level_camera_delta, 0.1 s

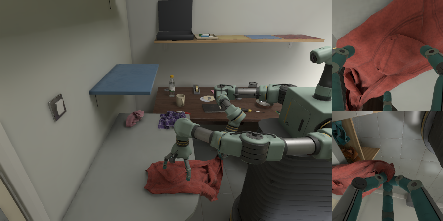R 297 730 801, -26 93 -27, 83 7 -56, 0, tips 0 -9 147, 2 8 145, -6 4 148. L 56 693 686, -5 100 1, -100 -5 4, 131, tips 0 73 147, 64 -37 146, -63 -37 146. Base. Camera 1543, -1 48 88, 100 2 0

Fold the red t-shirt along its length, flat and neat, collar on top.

R500500500500500500530t500526483i477480478m531482471 L484525505499502499501t500500500i500500500m499500500 B500500500
